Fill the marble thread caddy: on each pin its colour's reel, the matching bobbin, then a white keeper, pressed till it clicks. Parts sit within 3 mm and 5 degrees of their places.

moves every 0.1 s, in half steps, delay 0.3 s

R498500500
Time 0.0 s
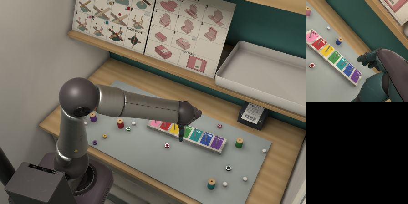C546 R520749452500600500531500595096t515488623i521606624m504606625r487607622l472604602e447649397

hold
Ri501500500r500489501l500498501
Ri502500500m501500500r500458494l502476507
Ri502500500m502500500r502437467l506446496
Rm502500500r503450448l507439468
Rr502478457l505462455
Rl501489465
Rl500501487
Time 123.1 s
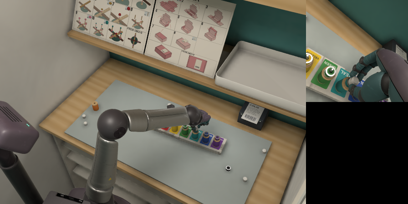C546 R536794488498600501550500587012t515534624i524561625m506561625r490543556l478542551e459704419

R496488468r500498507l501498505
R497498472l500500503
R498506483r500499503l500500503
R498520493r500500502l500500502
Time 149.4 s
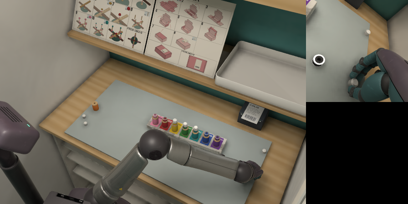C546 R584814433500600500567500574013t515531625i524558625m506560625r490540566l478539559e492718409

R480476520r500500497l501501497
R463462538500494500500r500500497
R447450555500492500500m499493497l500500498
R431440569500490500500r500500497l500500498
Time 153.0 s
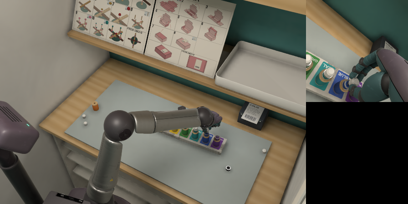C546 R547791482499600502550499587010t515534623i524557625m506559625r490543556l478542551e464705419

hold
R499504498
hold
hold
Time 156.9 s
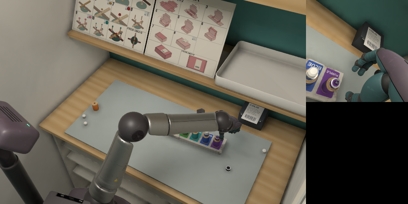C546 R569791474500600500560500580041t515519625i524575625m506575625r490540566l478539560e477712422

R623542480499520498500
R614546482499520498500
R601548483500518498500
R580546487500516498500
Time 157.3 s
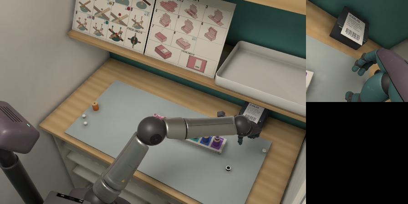C546 R590797471499600500568501573041t515519625i524575625m506575625r490540566l478539560e491724426

R556540490500512498500
R533528494
R516516496
hold
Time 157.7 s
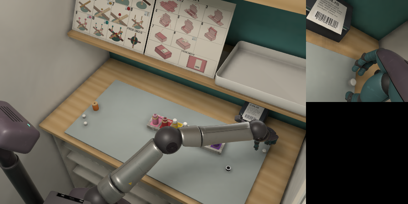C546 R608805469499600499576501566041t515519625i524575625m506575625r490540566l478539560e504739428

hold
hold
hold
hold
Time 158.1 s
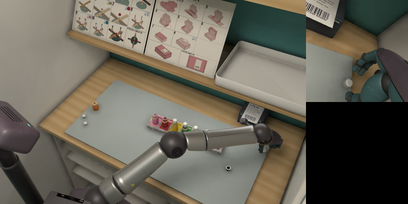C546 R612809468500600499577500563041t515519625i524575625m506575625r490540566l478539560e508745428

R496496501
hold
hold
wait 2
R496516499t500513500i500488500m500488500
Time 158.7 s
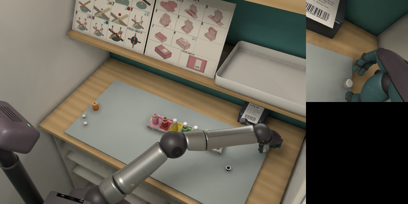C546 R612809468500600499577500563041t515519625i524575625m506575625r490540566l478539560e508745428

R496532499502500500500
R498538500t500513500i499487500m500488500
R499528498t500502499i499498499m500499499
R499516498t500507498i499496499m500496499r500500499l501500499
Rt500501500i500499500m500499500r500499500l501500500
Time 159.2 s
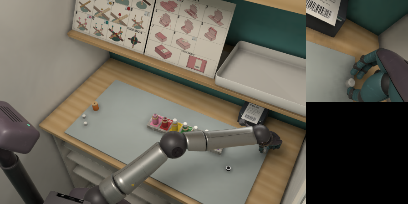C546 R612812468500600500577500563020t515530625i524565626m507565625r490540566l478539560e508745428

Rt500506499i500496500m500496500r500500499l500500499
R496498499t501510497i499494498m499495498r500500497l500500497
R487486501500498500500t501513495i499493497m499493497
R474470504500496500500t501512496i499494498r500500497e480470507
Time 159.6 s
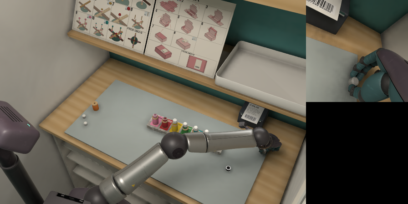C546 R612814468500600500577500563013t515533624i523561625m507562625r490540566l479539559e508746428

R449452507500490500500t501512496i499493498r500500497l501501498e461442507
R425442510500484500500l501501498e444422502
R402436512500480500500r500500497l501501498
R385432514500478500500l500500498
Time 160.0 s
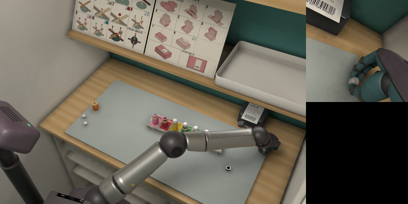C546 R610812469500600500577500564010t515535623i524560625m506561625r490540562l479539556e507744428

R374432517500476500500r500501497l500500498
R369434518500474500500
R367440520500474500500l500501498
R369444518500474500500
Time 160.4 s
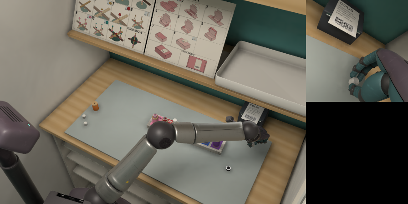C546 R595802471500600500569500572010t515535623i524559625m506561625r490540559l479540553e497730428

R376452518500476502500r499501499
R389462515500480502500
R413478511500484502500
R436490508500488502500r500502499
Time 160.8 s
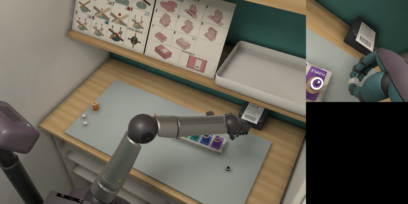C546 R574793474501600500558499581010t515535623i524559625m506560625r490541557l478541551e482716423

R462498505
hold
R492500498
hold
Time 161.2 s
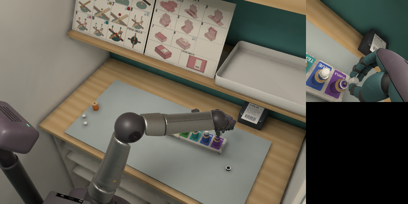C546 R560789476500600500551500586010t515535623i524559625m506560625r490543556l478541551e472709419

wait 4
R501498496
Rt500511497
hold
hold
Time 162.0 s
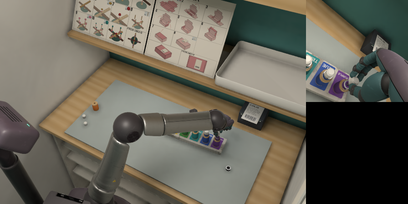C546 R559790476500600500550500586010t515535623i524559625m506560625r490543556l478541551e471708419

hold
R499506498504500499500
R499514498509500498500
R499520498
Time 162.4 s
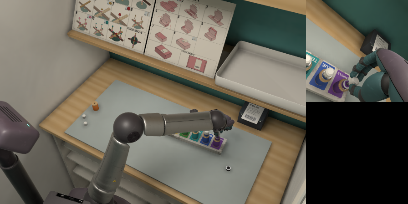C546 R559790476500600500550500586010t515535624i524559625m506560625r490543556l478541551e471708419

R498520500
R498518500
R498514500502500500500
R499510498
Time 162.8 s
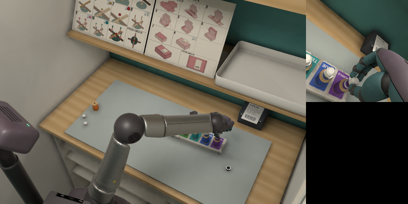C546 R559791476500600503550497586010t515535624i524559625m506560625r490543556l478541551e472708418

hold
hold
hold
Rt500506498i499497499m500497499
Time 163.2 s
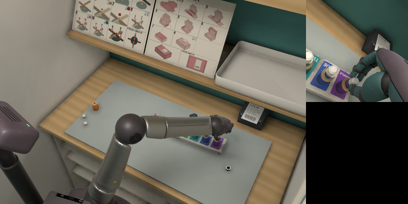C546 R559794476500600504550496586010t515535624i524559625m506560625r490543556l478541551e473709418

R498498500t500499500i500499500m500499500
R498488500498500500500t500498500i500502500m500502500
R499478498t500496500i500504500m500504500
R498472493496500499500t500495500i500506500m500506500r500499502l500499502
R497472487496500499500t500495500i500505500r500500504l501497503
R498480477494500500500r500499504l500498505
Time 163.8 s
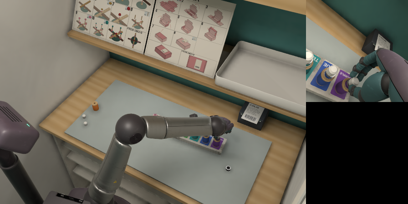C546 R559794476500600504550496586013t515533624i524560625m506561625r490543556l478541551e473709418

R498488468r500497504
R499498473496500501500m501500500r500497504l500500502
R499506481r500499504l501500502
R498518491r500501503
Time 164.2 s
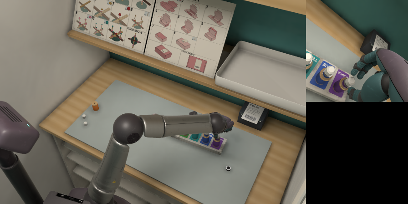C546 R559790475500600502550498586024t515527624i524566625m506567625r490543559l479539554e471708417

R497530497r500500502l501500502
R497536497r500500502l500500502
R497542497i500502501
R497538495i501504502
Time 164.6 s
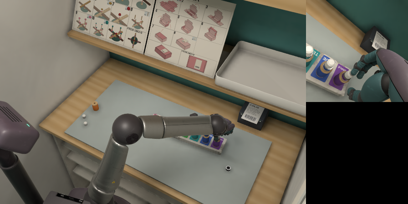C546 R559791471500600500550500586024t515527624i524566625m507567625r490540564l479539557e471707417

R497530495i501505503
R495510495i501506503
R495492495i501507503
R497488497i501508503
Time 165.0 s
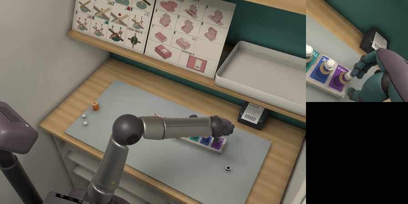C546 R559791472501600502550497586023t515527624i523563623m507567625r490540566l478539559e472707416

hold
hold
Ri500499499
Ri500496499
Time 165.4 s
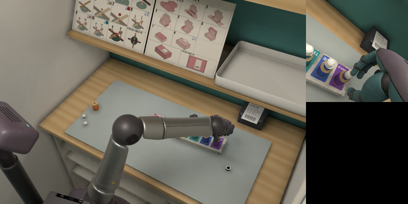C546 R559791471500600501550499586025t515527624i524567626m507567625r490540566l478539559e471707416

hold
R489492501t500492500i500506499m500508500
R474478506
R445470513
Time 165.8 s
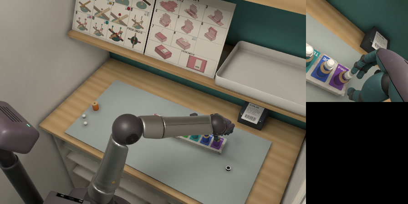C546 R559790471500600500550500586026t515527624i524569626m507567625r490540566l478539559e471707417

R416472520
R389480529
R374492534
R367500536
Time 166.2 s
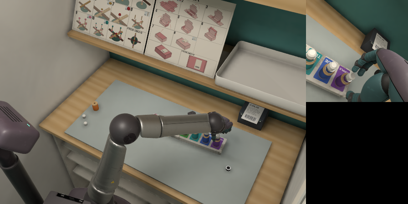C546 R556788472500600500550500586040t514520624i524574625m507574625r490540566l478539559e468706416

R363506535
R363512537
R363514537
R364518538
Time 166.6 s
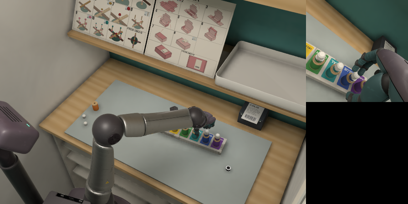C546 R537786478500600500550500586041t514519624i524575625m507575625r490540566l478539559e455701411

R365520536
R365522536
R365522536
R366522538
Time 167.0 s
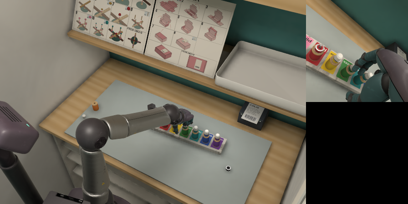C546 R515788484500600500550500586041t514519624i524575625m507575625r490540566l478539559e444698405

R366524538
R366524538
R365524536
R365524536500500500500
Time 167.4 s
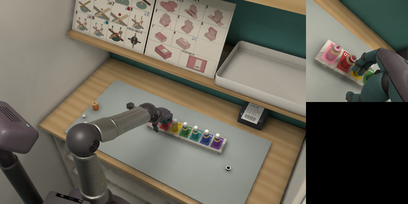C546 R493792490500600500550500587041t514519624i524575625m507575625r490540566l478539559e439698400

R367526536
R367526536
R366526538
R366526538
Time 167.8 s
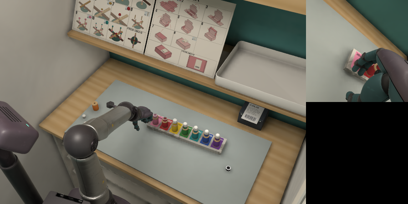C546 R471796496500600500550500587041t514519624i524575625m507575625r490540566l478539559e438698399

R366526538
R367526536
R367526536
R367526536
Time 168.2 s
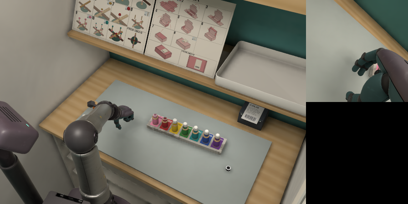C546 R449800502501600499550500587041t514519624i524575625m507575625r490540566l478539559e437698404

R367524536
R374522534
R383520530
R403516525
